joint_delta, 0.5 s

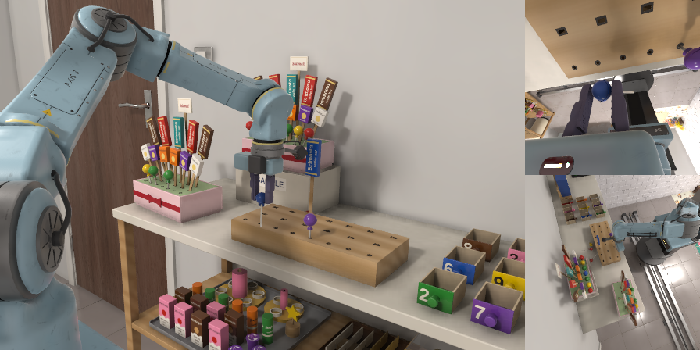R joints -44 58 -63 91 -102 -79 -9, 616 87 115, 0 0 -100, 0 -100 0, 26. Torso joints 506. Base. Camera -94 -470 391, 76 61 -25, 63 -78 1

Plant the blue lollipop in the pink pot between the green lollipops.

R467472474500489501577494 B500500500
